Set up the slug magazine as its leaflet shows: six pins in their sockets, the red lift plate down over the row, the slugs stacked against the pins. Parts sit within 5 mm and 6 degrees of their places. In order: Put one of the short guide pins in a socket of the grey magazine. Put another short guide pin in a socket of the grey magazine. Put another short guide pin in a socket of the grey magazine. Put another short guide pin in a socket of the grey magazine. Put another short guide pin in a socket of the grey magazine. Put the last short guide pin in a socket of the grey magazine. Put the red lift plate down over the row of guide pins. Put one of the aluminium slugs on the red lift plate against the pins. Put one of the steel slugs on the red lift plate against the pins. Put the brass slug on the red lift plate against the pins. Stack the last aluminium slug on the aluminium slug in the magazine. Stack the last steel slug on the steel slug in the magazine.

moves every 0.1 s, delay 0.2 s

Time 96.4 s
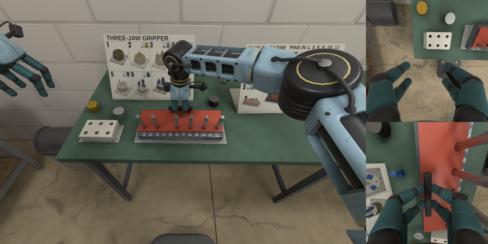C550 R499608361500599512497512401007t519490629i519513631m481513631r481490630e557540303 L399565336500600501600500500063t518540631i519460631m481460631r481540631e383539266 E500550

hold
R501498499t500524488r500538473
hold
hold
hold
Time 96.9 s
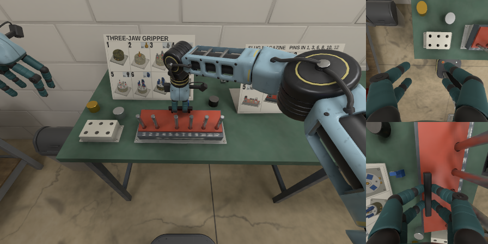C550 R499608361500599513497513401007t519490630i519513631m481513631r481490630e556540304 L399565336500600501600500500063t518540631i519460631m481460631r481540631e383539267 E500550

R501500498500500500500t500521489i500458463m500457463r500534478
Rt500509497i500478489m500478489r500515493
Rt500499500i500501500m500501500r500499500
Rt500497500i500503500m500503500r500497500
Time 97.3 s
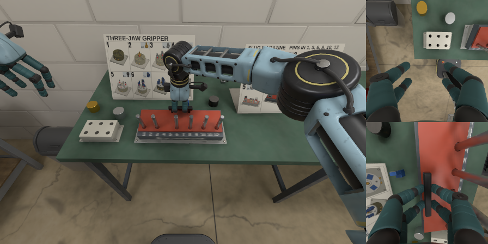C550 R499608361500599513497513401007t519490630i519513631m481513631r481490630e556540304 L399565336500600501600500500063t518540631i519460631m481460631r481540631e383539267 E500550

Rt500495500i500504499m500504499r500495500
Rt500492500i500506499m500506499r500491500
Rt500493501i500506500r500492501
Ri500503500m500503500
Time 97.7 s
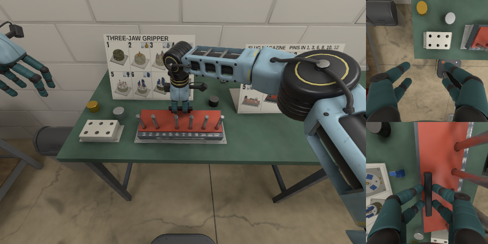C550 R499608361500599513497513401016t519485630i519517631m481518631r481486630e556540304 L399565336500600501600500500063t518540631i519460631m481460631r481540631e383539267 E500550

R502498499
R502488497
R502474495500500501500
R501456492
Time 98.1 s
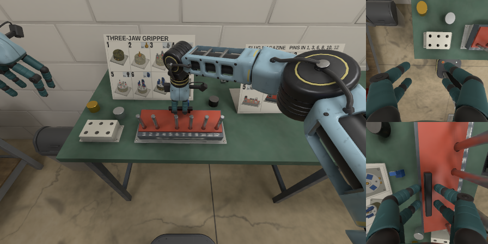C550 R499608361500599513497513401025t519480631i519521631m481521631r481480631e556540304 L399565336500600501600500500063t518540631i519460631m481460631r481540631e383539267 E500550

R502442490
R510439488500497500500
R522445487499493500500
R539463487498487499500
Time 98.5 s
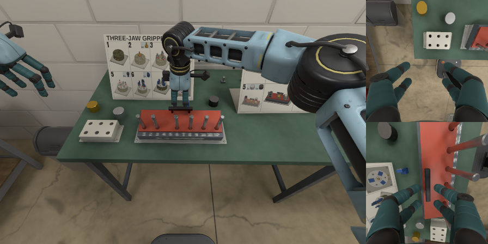C550 R500593359499599513497513401025t519480631i519521631m481521631r481479631e559534303 L399565336500600501600500500063t518540631i519460631m481460631r481540631e383539267 E500550

R554483487498482499500
R564498487498478499500
R569504487498476499500
R569505487497476499500
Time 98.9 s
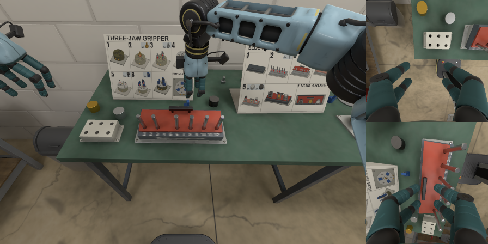C550 R513581355498599512513512402025t519480631i519521631m481521631r481479631e571527300 L399565337500600501600500500063t518540631i519460631m481460631r481540631e383539267 E500550

R569506487497476499500
R568506486497476499500e549508476
R569506486498476499500
R569506487498476499500
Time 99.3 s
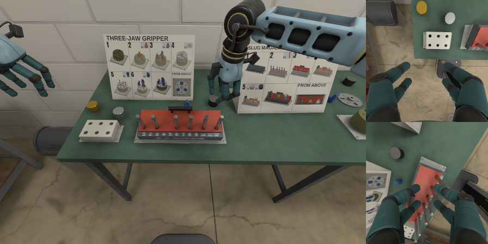C550 R535583351496599509540510409025t519480631i519521631m481521631r481479631e591529294 L399565336500600501600500500063t518540631i519460631m481460631r481540631e383539267 E500550

R569507487498476498500
R569507487498476498500
R568507487498476498500
R568506487498476498500
